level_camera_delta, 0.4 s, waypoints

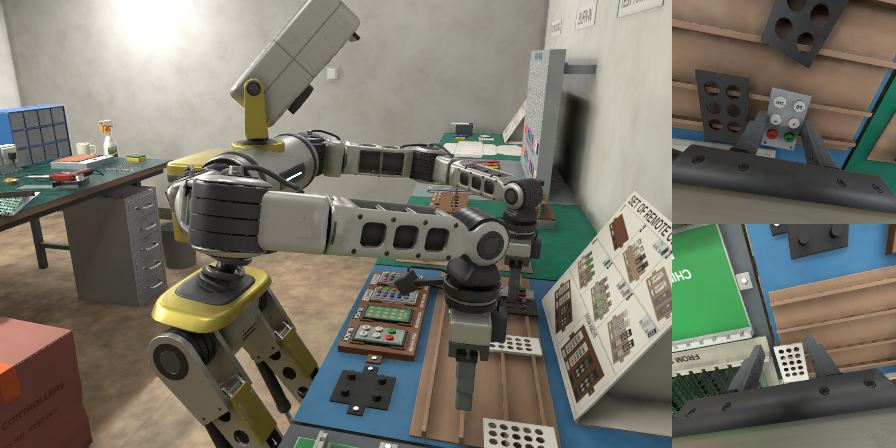R 165 415 591, 0 100 0, 23 0 97, 56. L 376 476 1022, 0 100 0, 32 0 95, 48. Base. Camera 1300, 0 30 95, 100 1 0

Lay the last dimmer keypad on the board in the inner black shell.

L491475497500499500498 B500500500
